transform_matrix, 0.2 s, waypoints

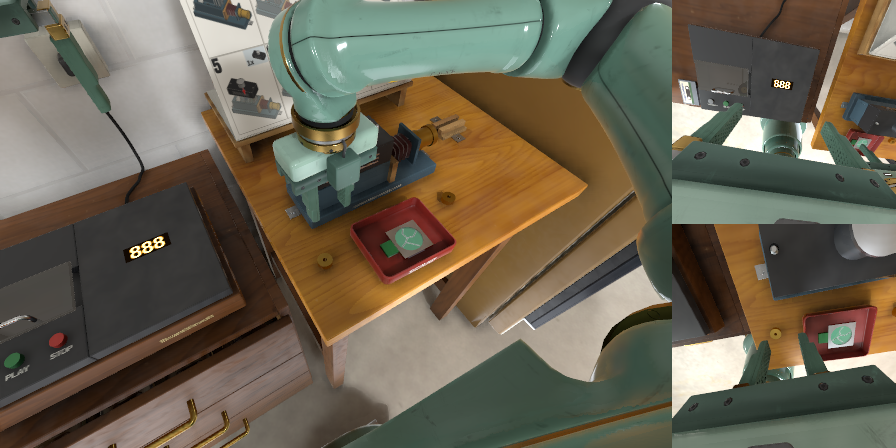R 431 -149 115, 0 -1 -100, 10 -99 1, 40. L 557 114 265, 0 0 -100, 0 -100 0, 110. Base. Camera 179 -33 454, 52 -26 -81, -45 -89 0
right matrix: 0.995 0.104 0.005 0.431 0.104 -0.995 -0.006 -0.149 0.004 0.006 -1.000 0.115; gripper: 0.040
left matrix: 1.000 0.000 -0.001 0.557 0.000 -1.000 0.000 0.114 -0.001 0.000 -1.000 0.265; gripper: 0.110
base: 0.000 0.000 0.000

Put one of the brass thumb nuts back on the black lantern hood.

right matrix: 0.906 0.423 -0.004 0.414 0.423 -0.906 -0.002 -0.136 -0.004 0.000 -1.000 0.087
left matrix: 1.000 0.000 0.000 0.557 0.000 -1.000 0.000 0.114 0.000 0.000 -1.000 0.265
